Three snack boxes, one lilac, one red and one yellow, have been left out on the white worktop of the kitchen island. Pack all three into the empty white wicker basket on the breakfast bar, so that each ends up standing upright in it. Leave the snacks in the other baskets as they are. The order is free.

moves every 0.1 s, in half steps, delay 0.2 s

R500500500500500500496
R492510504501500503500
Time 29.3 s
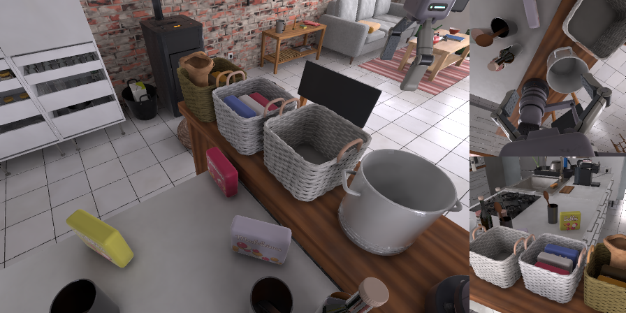C544 R558538334500600500518500598092

R482528509503502503500
R470550516506504506500
R457572522511504512500
R450590524514506517500
R447602523513508519500
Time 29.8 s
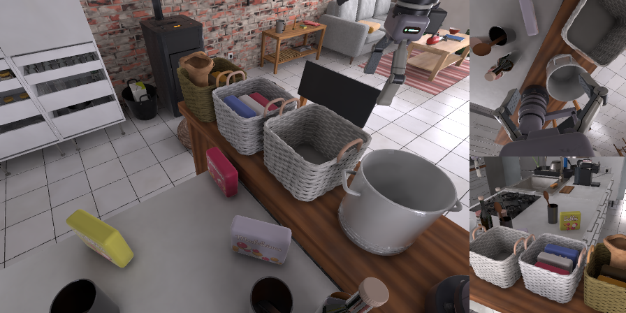C544 R552549337494600505520496598088

R448608519514506521500
R452610514516506524500
R456610505515506526500
R461608496512506527500
R469602490512506527500
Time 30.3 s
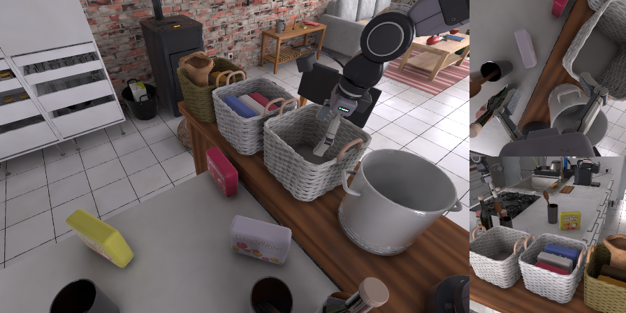C544 R538579342475595519528488595088

R476596484512506529500
R483588476509506530500
R490580472507506530500
R496570467506504529500
R501562465505504531500
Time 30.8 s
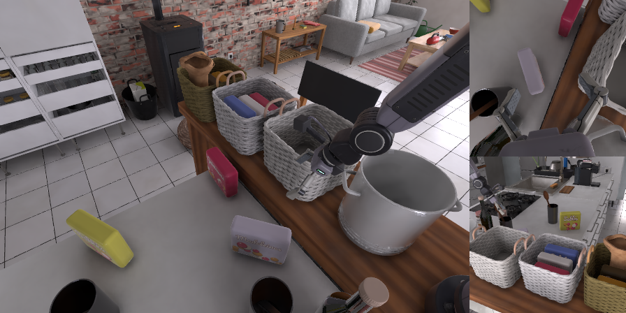C544 R532605337453583530537488592088

R505558464504504533500
R508556463503504530500
R508558467502502528500
R506560475501502523500
R501554484500500515500
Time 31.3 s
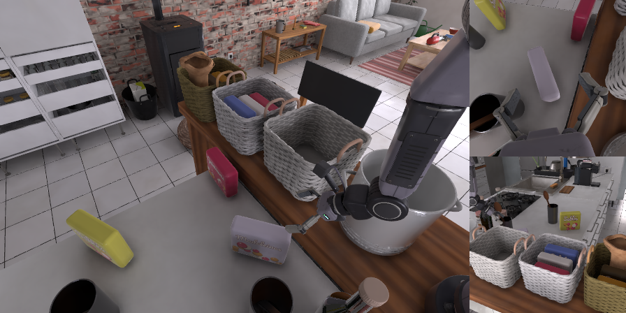C544 R534622327433566534543497590088

R498542493500500508500
R499526497501500504500
hold
R500502500
hold
